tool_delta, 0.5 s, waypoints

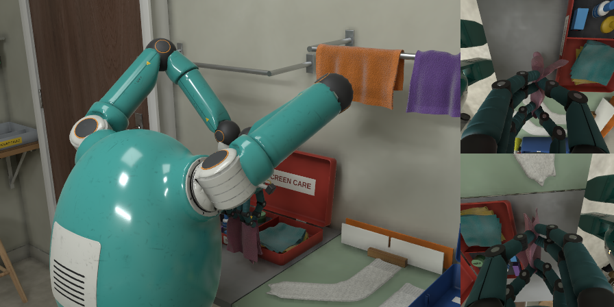R 34 680 1499, -3 100 2, -68 -1 -73, 0, tips 0 -13 145, 12 4 145, -12 1 147. L -16 677 1554, 3 100 -2, 69 0 73, 0, tips 0 9 144, 12 -4 145, -12 -4 146. Base. Camera 846, -1 31 95, 100 4 0

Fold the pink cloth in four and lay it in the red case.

R499500500500500501500t500522488i500485492m500481490 L500500500500500502500t500481490i500513494m500515492 B500499500
